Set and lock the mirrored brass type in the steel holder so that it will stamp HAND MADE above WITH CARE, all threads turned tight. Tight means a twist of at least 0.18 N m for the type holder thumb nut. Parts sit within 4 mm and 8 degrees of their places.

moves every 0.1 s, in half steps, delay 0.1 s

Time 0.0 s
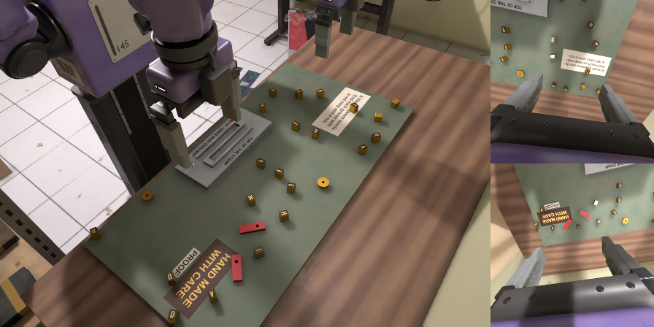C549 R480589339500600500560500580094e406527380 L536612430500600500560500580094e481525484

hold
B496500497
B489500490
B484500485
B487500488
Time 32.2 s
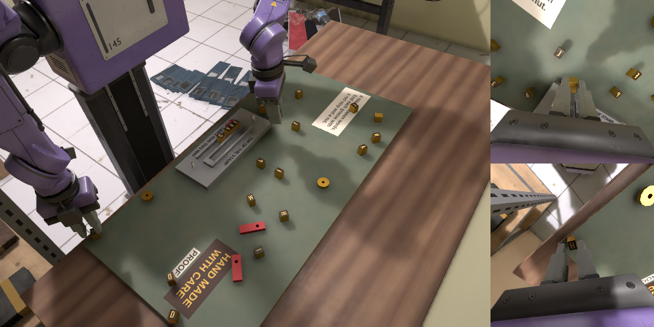C549 R407660346499600500593501538019e387528373 L501653415511599498476501403013e518569492

L333502449497554495500e458494397
L352506456498548497500e459504406
L383512466496538498500
L424512478497524499500
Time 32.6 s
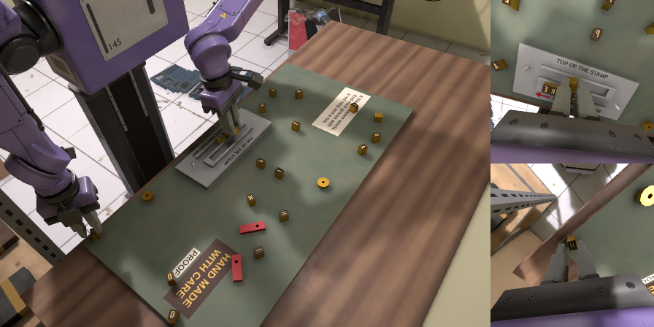C549 R406660346499600500593501538019e387528373 L475653408513599494449501414013e512568476

L461510489
L484504496
hold
hold
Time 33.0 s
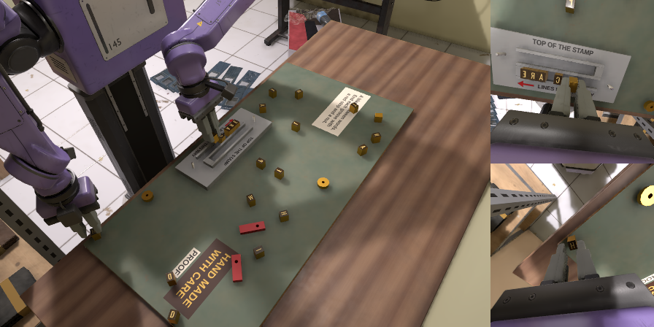C549 R407660346499600500593501538019e387528373 L466655405512599491441500419013e509569470

R500500500499500498503 L500502500
R500506500499492498500 L500512500500502500500
R500516500500486500500 L500524500
R501526502500486500500 L500526500
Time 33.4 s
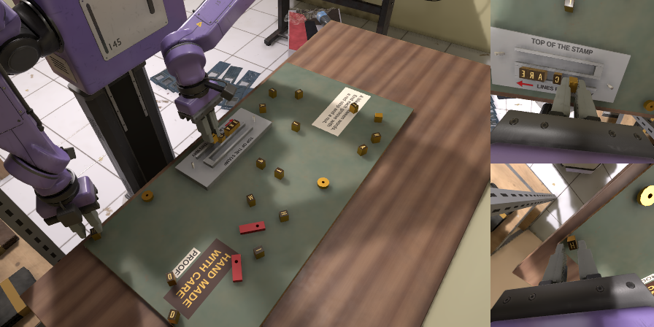C549 R407660346500600500592500539022e386528373 L465655405512599491440500420013e509569470

R502532499500490500500 L498522501
R500526500 L498514501
R500516500 L496508505
L498506504503500505500
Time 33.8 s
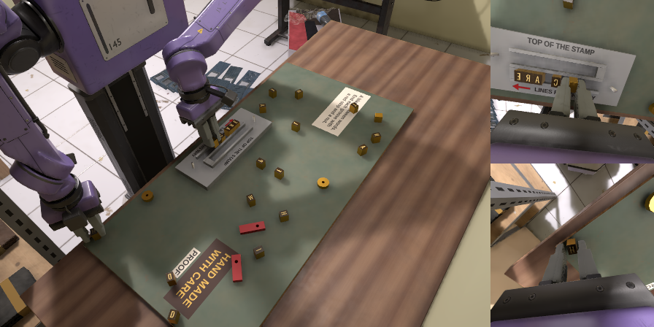C549 R407664346500600500590500544022e388531370 L465659405512599491440500420013e509571469

L499506503506500510500
L503510501513500518500
L504512500515500521500e515536510
L508510505513500518500e513530511
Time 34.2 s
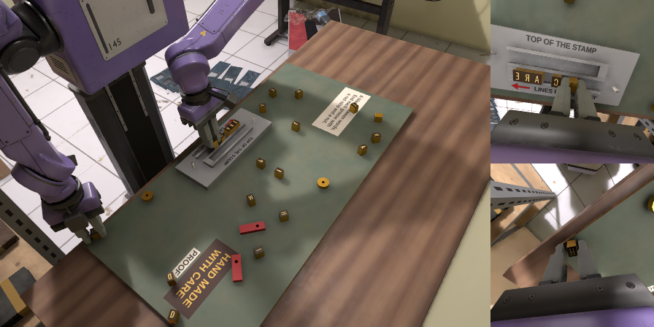C549 R407665346500600500590500544022e389531369 L465660405508600494440500420013e509573469

L509506511
L510504513
L510502513
hold
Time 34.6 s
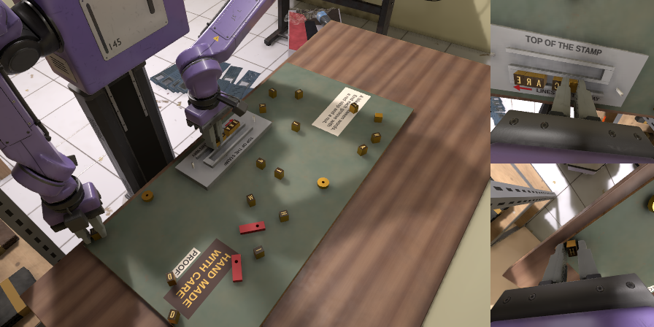C549 R407665346500600500590500544022e389531369 L466661406500600500440500420013e511576471

hold
hold
hold
R500500500500500500484 L500500500500500500510
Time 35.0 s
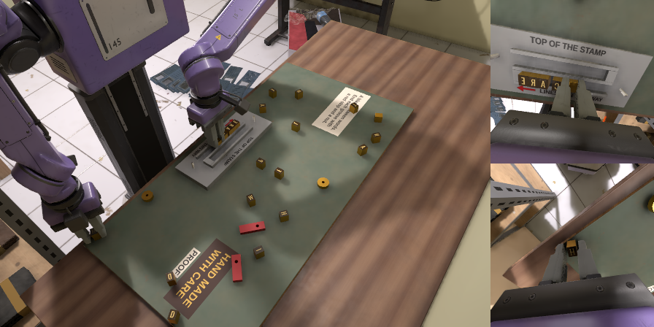C549 R407665346500600500590500544022e389531369 L467661407500600500440500420013e512576472

L500500500500500500506
hold
hold
R500494500 L500498500
R500470500 L500490500
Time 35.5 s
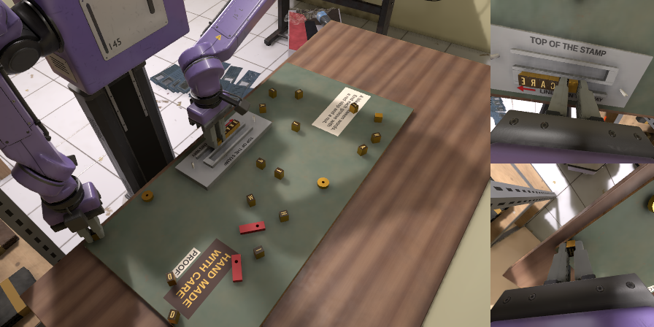C549 R407665346500600500590500544013e389531369 L467661407500600500440500420019e512576472

R505444504 L500478500
R523432519503494501500 L500462500
R545436540504488502500 L501454506500496500500
R577454566507482503500 L525464529500482500500e515478540
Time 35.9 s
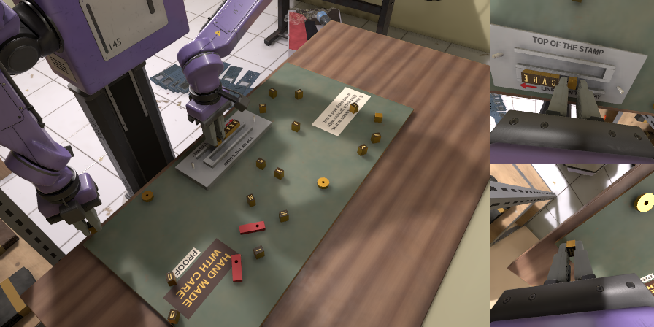C549 R408657347500600500589500546013e386527374 L467658407500600500440500420019e512574472

R603472585508476505500 L551482558500464500500
R620486598508474505500 L583498595500444500500
R627494605508472505500 L604506622500428500500e540482644
R629498609508472505500 L616510638501418502500e533490667
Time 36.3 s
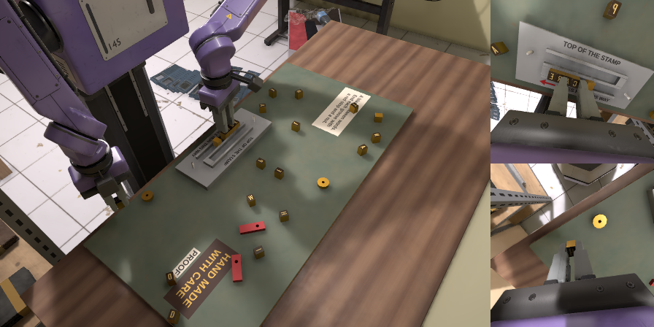C549 R424653359497600503583501556013e391524382 L475655416500600500457500410019e515571481

R629500609509470504500 L615514639501416502500e522504671
R631500608509470504500 L593522614501428502500
R631500608509472504500 L567530583502444499500
R631502608508472505500 L537526550502466499500
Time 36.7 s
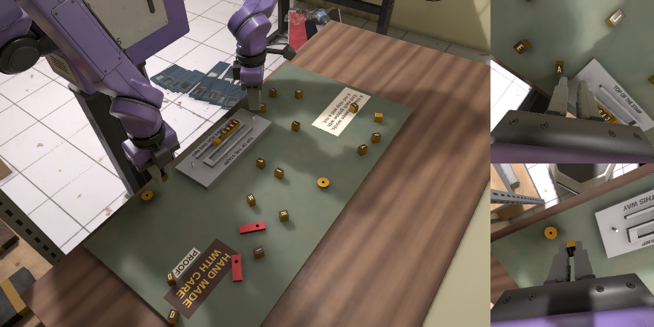C549 R444652376493600506573501568013e403527387 L492657436500600499498499400019e520570507

R627504605508472505500 L519516524
R605510588508476505500
R579514569507482503500
R546512542
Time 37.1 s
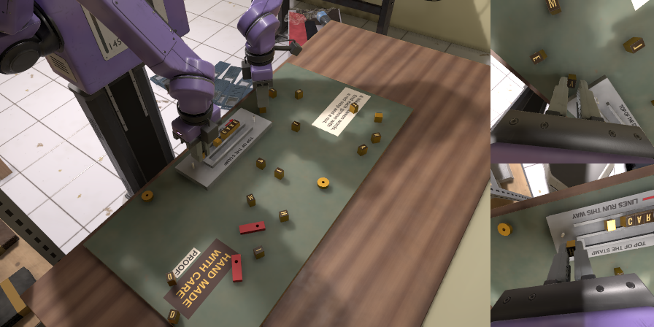C549 R462653391488599508562501578013e415532393 L496660440500600500509500400019e520571514

R524508520
hold
hold
R500500500
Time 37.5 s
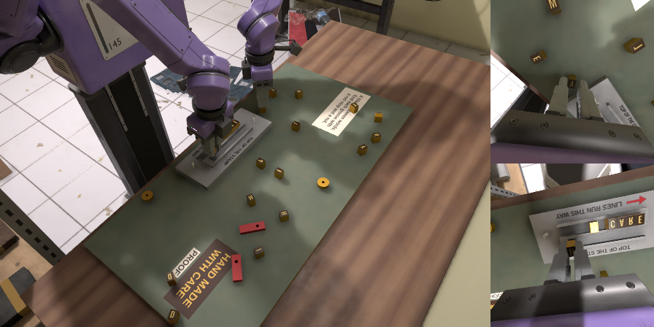C549 R467655395488599509560500580013e420536394 L496660440500600500509500400019e520571514

hold
R500502500 L500502500500498500503
R499512498 L500508500
R499524498 L500516500500496500500
R501526497 L500526500
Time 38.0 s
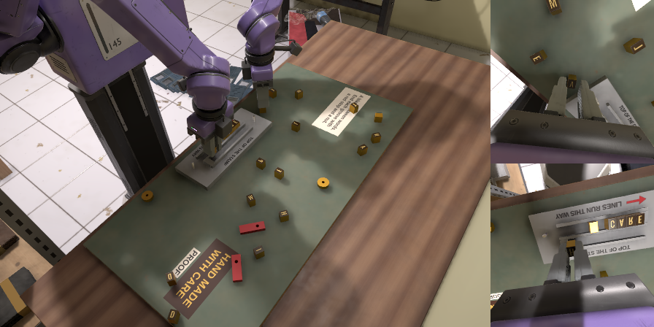C549 R467655395488599509560500580013e420536394 L496660440500600500509500400022e520571514

R502522499 L500532500
R503514498 L500526500
R503508498497498499500
R502506499495498496500
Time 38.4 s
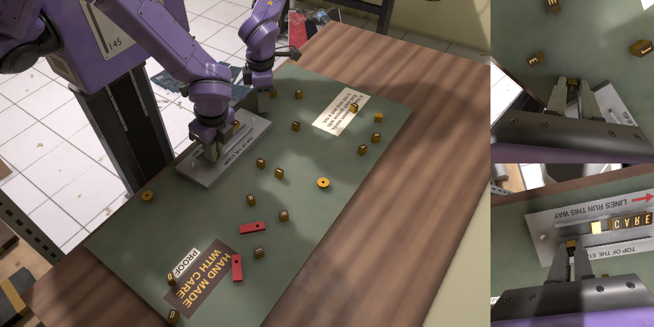C549 R467659394488599509560500580013e422538393 L496664440500600500510500401022e520573512

R500506500492500491500
R498510501488500484500
R497512502485500479500
R498510501487500482500
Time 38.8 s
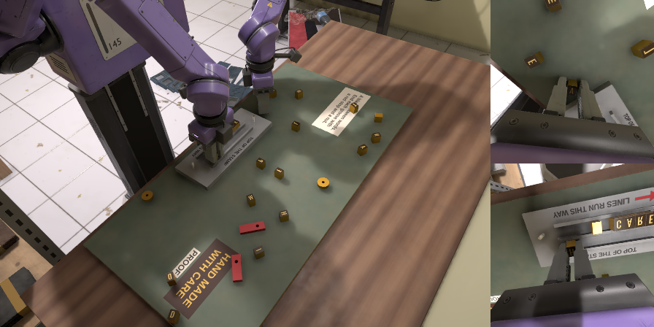C549 R467660394492600506560500580013e422537396 L496665440500600500510500401022e520573512

hold
hold
hold
hold
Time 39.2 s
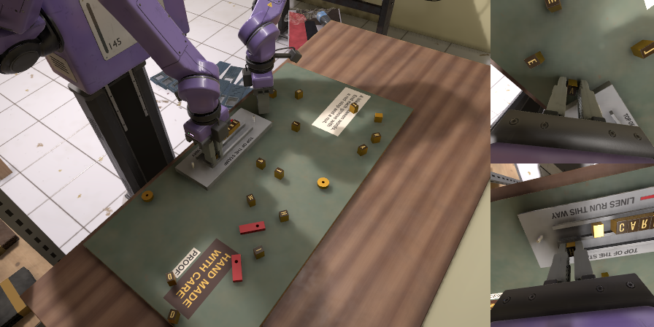C549 R467661394499600500560500580013e422536400 L496665441500600500510500401022e520573512

hold
R500500500500500500510 L500500500500500500484
R500500500500500500506
hold
hold
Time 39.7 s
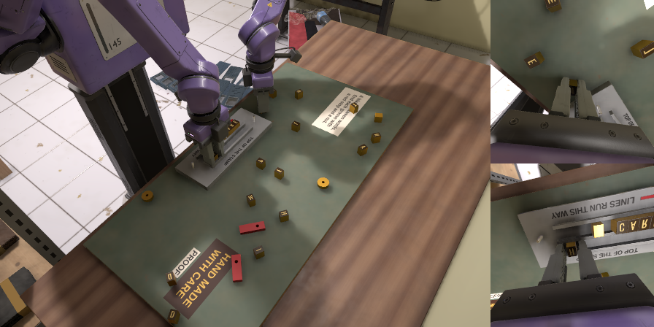C549 R467661394499600500560500580021e422536400 L496665440500600500510500401013e520573512

R500494500 L500494500
R499484503 L500480500
R499470503 L498462501
R498458501 L498446501e493482516
